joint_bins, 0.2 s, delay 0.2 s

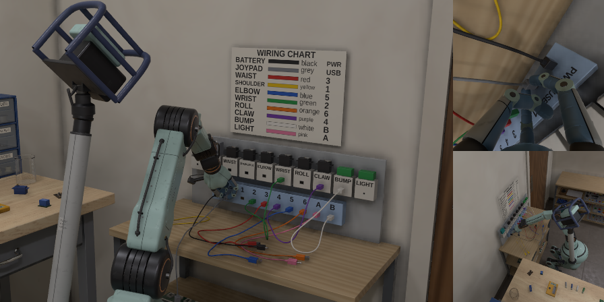R joints -20 13 91 -29 31 40, 626 165 74, 58 1 -81, 81 -2 58, 21, tips 0 28 102, 13 2 142, -13 2 142. Torso joints 48. Base. Camera -942 -800 652, 83 51 -22, 53 -85 1

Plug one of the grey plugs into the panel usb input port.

129 130 125 130 129 126 9 128 128 128 128 128 128 128 128 128 128 128 128 128
